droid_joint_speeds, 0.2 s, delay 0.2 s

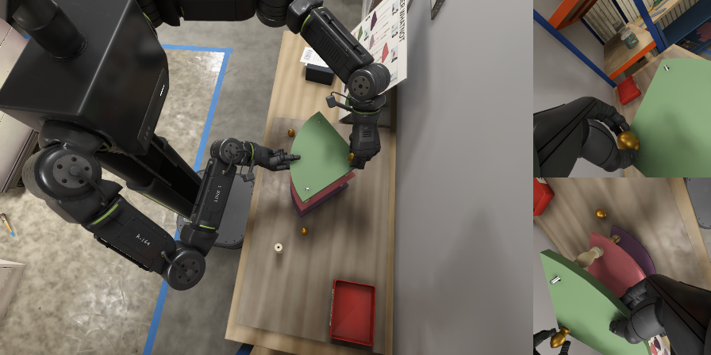R joints 32 28 -74 123 -9 -77 -115, 463 -3 234, 95 31 2, 2 1 -100, 7, tips 13 30 104, 19 49 105, 6 49 105, -9 36 47, -18 35 42. L joints 84 19 -95 62 113 -51 -45, 611 13 263, 0 0 -100, -23 97 0, 24, tips 13 -22 105, 20 -59 105, 5 -58 105, -9 -34 56, -18 -33 50. Torso joints 925. Base. Camera 491 -308 941, -14 32 -94, 98 17 -8

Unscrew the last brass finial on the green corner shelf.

[-0.01, 0.00, -0.01, -0.01, -0.01, 0.02, 0.01, 1.00, 0.000, 0.000, 0.000, 0.000, 0.000, 0.000, 0.000, 0.000, 0.000, 0.000, 0.000, 0.000, 0.000, 0.000, 0.000, 0.24, 0.14, -0.44, 0.50, -0.45, 0.61, 1.35, 0.93, 0.005, -0.044, -0.014, 0.001, 0.023, -0.004, 0.000, 0.021, -0.010, 0.000, 0.000, -0.016, 0.000, 0.001, -0.007, 0.006, 0.000, 0.000, 0.00]
